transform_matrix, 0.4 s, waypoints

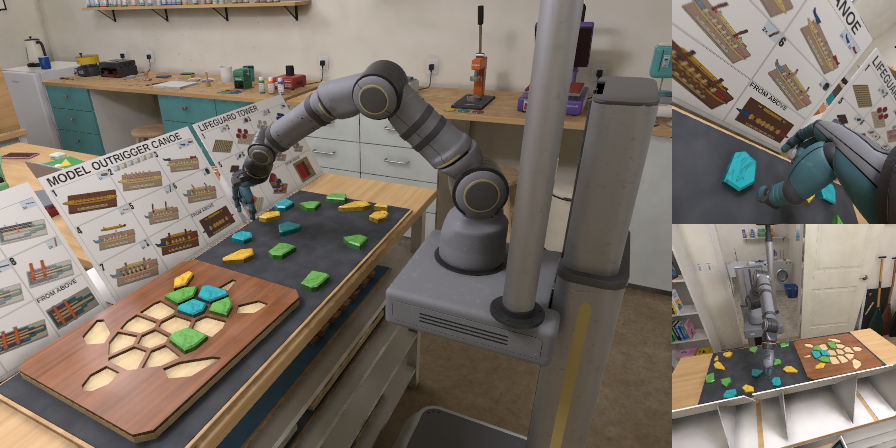R 620 32 83, 0 1 -100, 92 -38 0, 35, tips 13 7 104, 13 72 106, 5 37 62. Base. Camera -137 915 589, 44 -78 -44, -88 -47 -4
matrix: 0.384 0.923 -0.001 0.620 0.923 -0.384 0.005 0.032 0.004 -0.003 -1.000 0.083; gripper: 0.035; thumb: 0.013 0.007 0.104; index: 0.013 0.072 0.106; middle: 0.005 0.037 0.062
base: 0.000 0.000 0.000

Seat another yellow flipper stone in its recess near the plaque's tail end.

matrix: 0.705 0.709 0.006 0.630 0.709 -0.705 0.002 -0.073 0.005 0.003 -1.000 0.062; thumb: 0.013 0.006 0.104; middle: 0.005 0.036 0.062
